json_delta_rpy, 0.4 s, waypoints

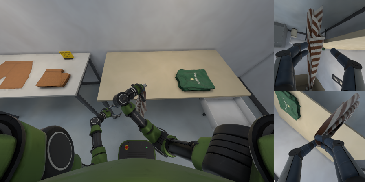R 489 -39 1132, 56 -34 -76, -39 70 -60, 0, tips 0 -8 143, 12 -2 144, -12 3 146. L 430 172 861, 39 -78 -50, 89 45 0, 59, tips 0 39 146, 12 -37 147, -12 -37 147. Base. Head 0 57. Camera 102 1 1714, 54 0 -84, 0 -100 0

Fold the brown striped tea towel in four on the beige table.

{"right": {"position": {"x": -0.1, "y": 0.1, "z": 0.2}, "thumb": {"thumb_x": 0.0, "thumb_y": 26.0, "thumb_z": -16.3}, "index": {"index_x": 0.0, "index_y": -17.5, "index_z": -11.2}, "middle": {"middle_x": 0.0, "middle_y": -23.0, "middle_z": -13.5}}, "left": {"thumb": {"thumb_x": 0.0, "thumb_y": 0.3, "thumb_z": 0.0}, "index": {"index_x": 0.0, "index_y": -0.4, "index_z": 0.0}, "middle": {"middle_x": 0.0, "middle_y": -0.4, "middle_z": 0.0}}, "head": {"pan": -0.1, "tilt": 0.1}}
